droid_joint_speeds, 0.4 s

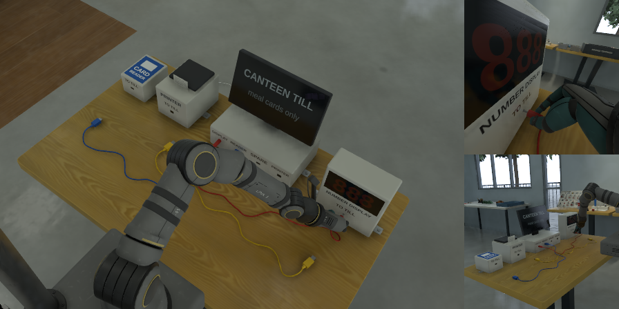R joints -12 63 -40 93 50 -5 54, 583 -251 798, 59 -1 -81, -2 -100 0, 2, tips 14 29 105, 13 49 106, 6 38 53. Torso joints 533. Base. Camera -124 -334 1913, 51 32 -80, 58 -82 4

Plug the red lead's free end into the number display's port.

[-0.19, 0.20, -0.30, -0.12, 0.16, 0.28, 0.09, 1.00, 0.005, 0.036, -0.023, 0.010, -0.035, -0.026, -0.003, 0.000, 0.002, 0.000, 0.000, 0.000, 0.000]
